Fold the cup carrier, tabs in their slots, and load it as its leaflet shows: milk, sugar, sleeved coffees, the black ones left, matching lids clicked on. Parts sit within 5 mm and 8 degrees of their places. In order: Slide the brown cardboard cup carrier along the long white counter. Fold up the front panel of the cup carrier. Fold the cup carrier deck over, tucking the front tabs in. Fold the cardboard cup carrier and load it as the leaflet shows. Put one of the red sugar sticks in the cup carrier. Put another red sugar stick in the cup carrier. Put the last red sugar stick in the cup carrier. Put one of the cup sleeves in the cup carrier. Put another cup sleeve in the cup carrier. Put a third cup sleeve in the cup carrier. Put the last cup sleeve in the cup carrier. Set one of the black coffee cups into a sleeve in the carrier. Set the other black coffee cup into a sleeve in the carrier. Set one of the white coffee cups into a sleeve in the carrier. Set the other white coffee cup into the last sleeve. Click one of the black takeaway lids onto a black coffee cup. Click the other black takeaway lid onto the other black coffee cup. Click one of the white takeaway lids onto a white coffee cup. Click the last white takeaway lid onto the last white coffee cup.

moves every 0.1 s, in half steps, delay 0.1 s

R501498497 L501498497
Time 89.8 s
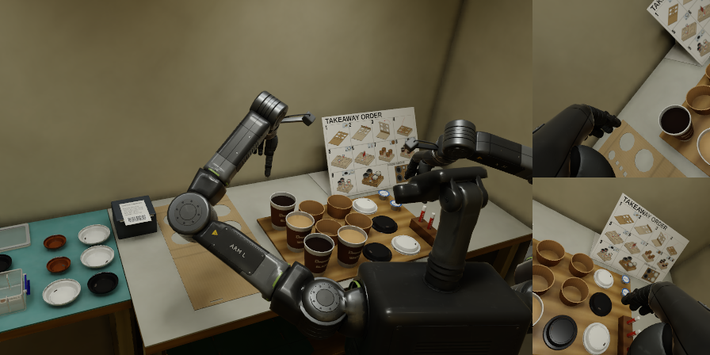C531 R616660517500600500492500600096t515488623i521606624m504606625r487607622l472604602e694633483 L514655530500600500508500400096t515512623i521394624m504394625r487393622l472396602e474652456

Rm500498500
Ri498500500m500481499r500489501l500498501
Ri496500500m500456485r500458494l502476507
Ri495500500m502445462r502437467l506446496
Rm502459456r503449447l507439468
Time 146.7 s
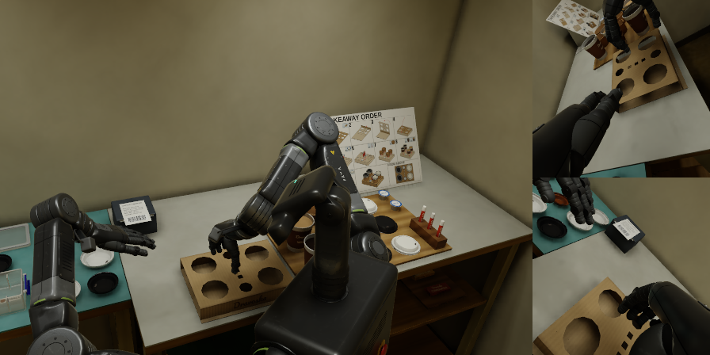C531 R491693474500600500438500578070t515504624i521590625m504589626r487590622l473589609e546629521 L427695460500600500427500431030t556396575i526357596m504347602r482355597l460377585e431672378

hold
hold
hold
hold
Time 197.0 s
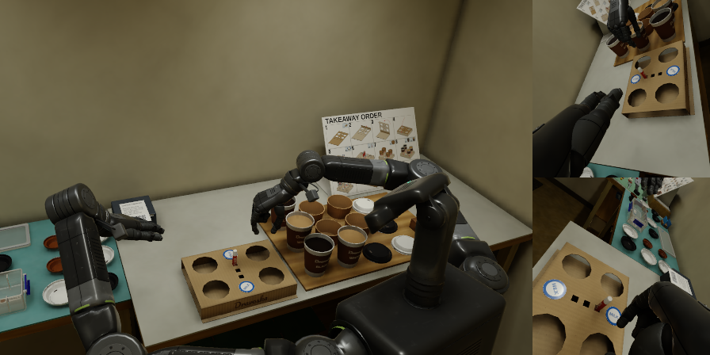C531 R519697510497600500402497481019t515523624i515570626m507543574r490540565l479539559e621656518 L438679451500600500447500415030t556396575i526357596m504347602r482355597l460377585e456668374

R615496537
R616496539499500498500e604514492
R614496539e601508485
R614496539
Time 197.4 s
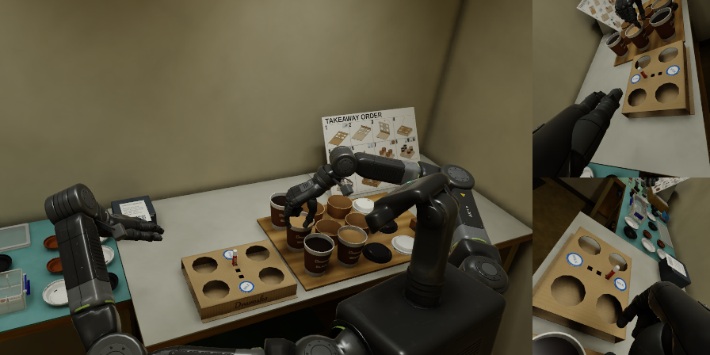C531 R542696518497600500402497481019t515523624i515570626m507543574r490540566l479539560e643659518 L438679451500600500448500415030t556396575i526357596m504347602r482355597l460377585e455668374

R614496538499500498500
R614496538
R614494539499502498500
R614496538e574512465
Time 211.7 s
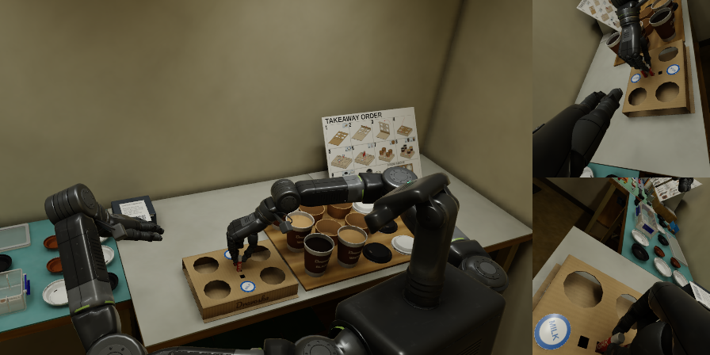C531 R499713495493600499402493479002t515533624i516555626m507545562r490543556l478542551e603661514 L438679451500600500448500415030t556396575i526357596m504347602r482355597l460377585e455668374

Rt500499500i500501500
Rt501498500i500502500
Rt501498500i500502500
Rt500494500i499507499m500500502r500499501l500499501
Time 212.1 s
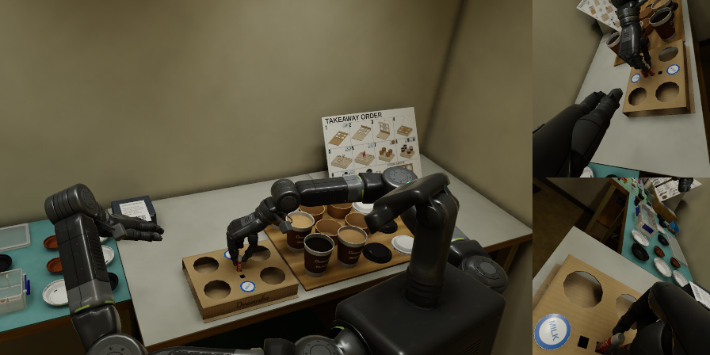C531 R499712495493600499402493480005t515531624i516557626m507545562r490543556l478542551e603661514 L438679451500600500448500415030t556396575i526357596m504347602r482355597l460377585e455668374

Ri499509499m500497504r500500503
Rt500497500m500499505r500499504l501498505
Rt500501500i499503500m500499508r500498507l501499503
R504494499l501499506
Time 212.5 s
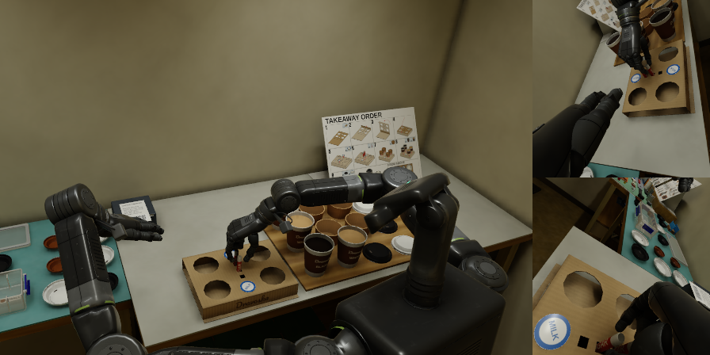C531 R499712495493600499402493480013t515526624i515565625m507543566r490542559l478541553e603661514 L438679451500600500448500415030t556396575i526357596m504347602r482355597l460377585e455668374

R506480500m499501504r500499505
R510462503t500497500i500503500m499500502r500500502l500499504
R525444510500502500500t500496500i500504500m500500502r500500502l500500502
R545436520499502498500i500504500m500500502
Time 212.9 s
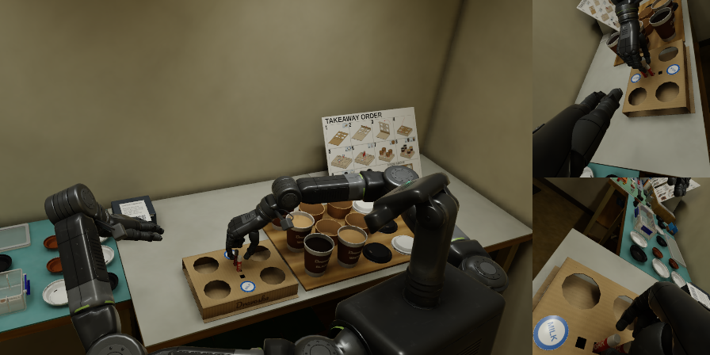C531 R500709496493600499402493480013t515527624i515566625m506544572r490540565l479539559e604660515 L438679451500600500448500415030t556396575i526357596m504347602r482355597l460377585e455668374

R569440532e564474513
R589454540499502498500m500500501e582480515
R600470547499504498500e595492515
R602482548499504498500e595498510
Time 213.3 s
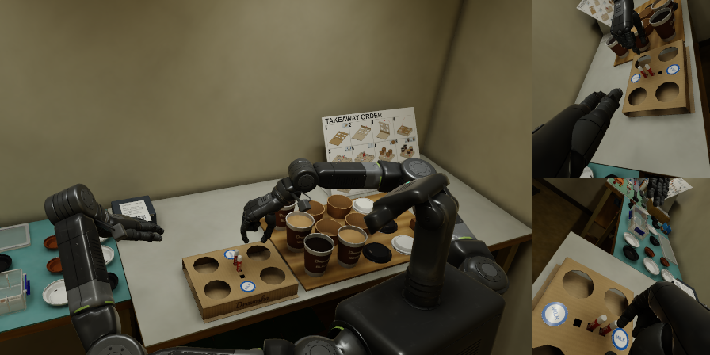C531 R512698501494600499402494481018t515524624i515570625m506544574r490540566l478539560e616655517 L438679451500600500448500415030t556396575i526357596m504347602r482355597l460377585e455668374

R602490548499504498500
R604492547
R604492547499504498500
R603492550e588510490
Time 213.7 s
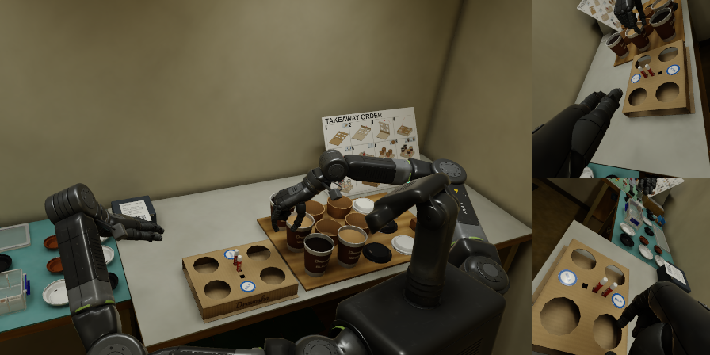C531 R533695511494600499402494484018t515524624i515570625m506544574r490540566l478539560e636656518 L438679451500600500448500415030t556396575i526357596m504347602r482355597l460377585e455668374

R603492550499504498500
R604492547
R604494547501502497500
R602494548501504497500
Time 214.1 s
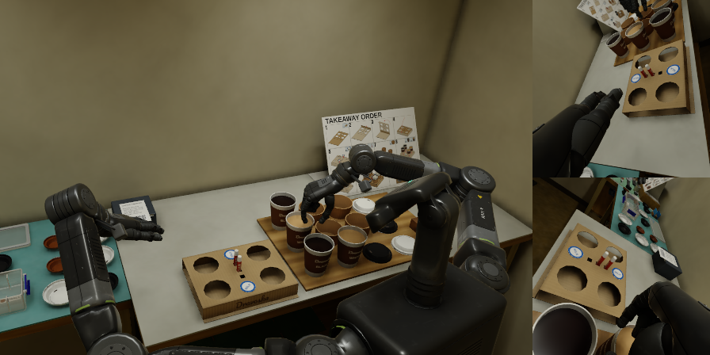C531 R553694521495600499401495486018t515524624i515570625m506544574r490540566l478539560e655659515 L438679451500600500448500415030t556396575i526357596m504347602r482355597l460377585e456668374

R602492548
R602492548499504498500e564508471
R602492548e559504468
R602492548499504496500
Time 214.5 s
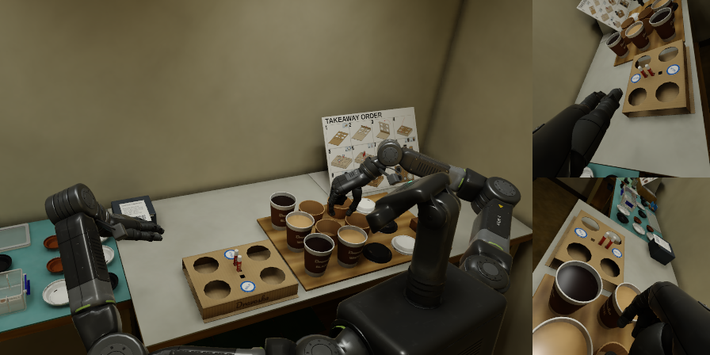C531 R574693532496600500401496489018t515524624i515570625m506544574r490540566l478539560e670662510 L438679451500600500448500415030t556396575i526357596m504347602r482355597l460377585e455668374

R602490548
R602494548501504497500
R602494548
R602492548501504497500
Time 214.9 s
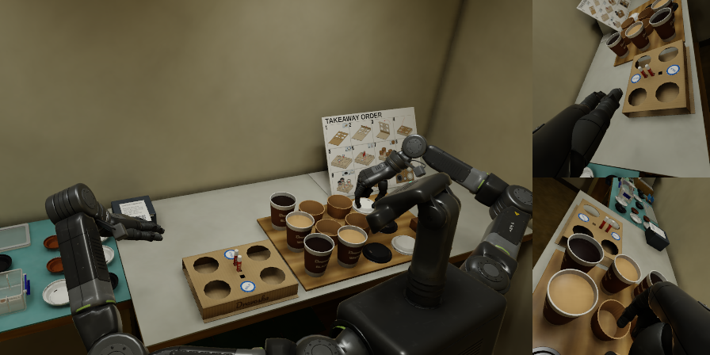C531 R595692542497600499400497491018t515524624i515570625m506544574r490540566l478539560e680664504 L438679451500600500448500415030t556396575i526357596m504347602r482355597l460377585e455668374

R602492546
R600492547499504498500
R600492547
R602494548501504497500
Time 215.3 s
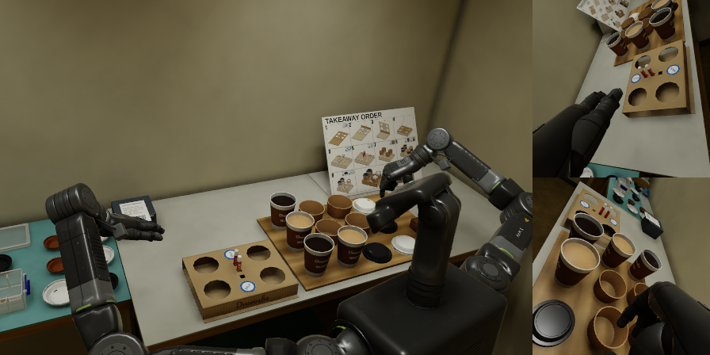C531 R615691552498600500400498493018t515524624i515570625m506544574r490540566l478539560e685666499 L438679451500600500448500415030t556396575i526357596m504347602r482355597l460377585e455668374

R602498546
R599504545501504496500e500494500
R589514540e498494505
R571524532501502497500e496498506
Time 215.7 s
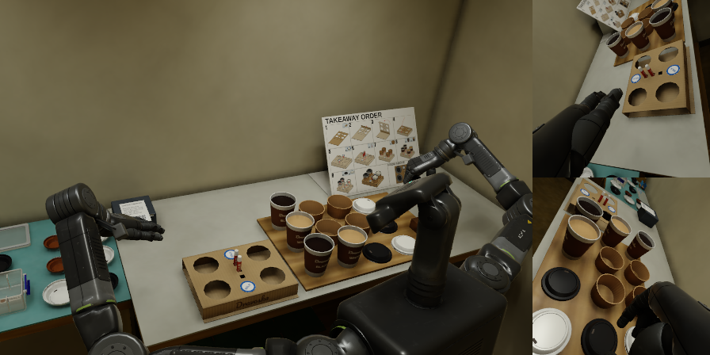C531 R636691562499600500400499496018t515524624i515570625m506544574r490540566l478539560e686666498 L438679451500600500448500415030t556396575i526357596m504347602r482355597l460377585e455668374

R548532521e499504503
R526530512
R510520503
hold
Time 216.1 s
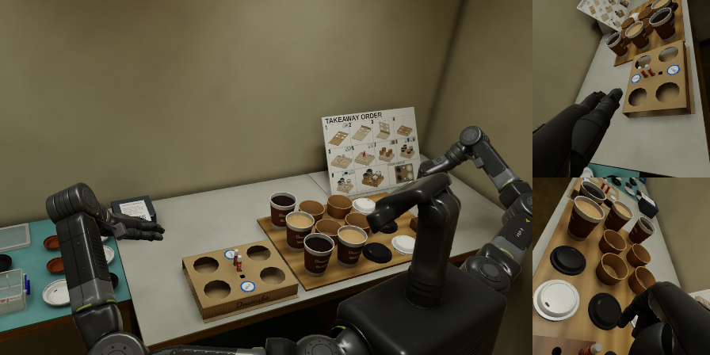C531 R647697567499600500400499497018t515524624i515570625m506544574r490540566l478539560e686666499 L439679451500600500448500415030t556396575i526357596m504347602r482355597l460377585e455668374

hold
hold
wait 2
R499496496
R496496495
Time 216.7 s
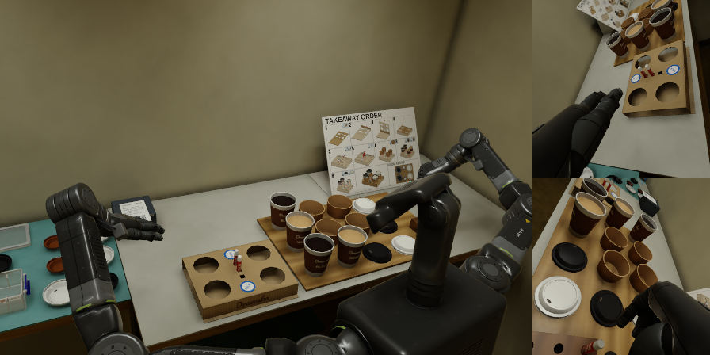C531 R647698567500600500400500497018t515524624i515570625m506544574r490540566l478539560e686667499 L438679451500600500448500415030t556396575i526357596m504347602r482355597l460377585e455668374

hold
hold
hold
R505520496
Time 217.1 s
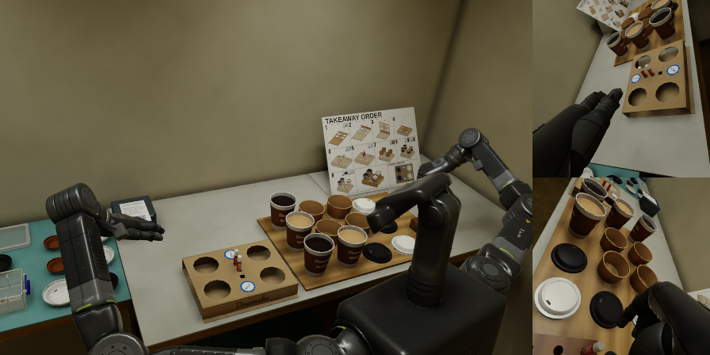C531 R647698567500600500400500497018t515524624i515570625m506544574r490540566l478539560e686667499 L438679451500600500448500415030t556396575i526357596m504347602r482355597l460377585e455668374

R507540495
R505548496
R501540497
R499530498
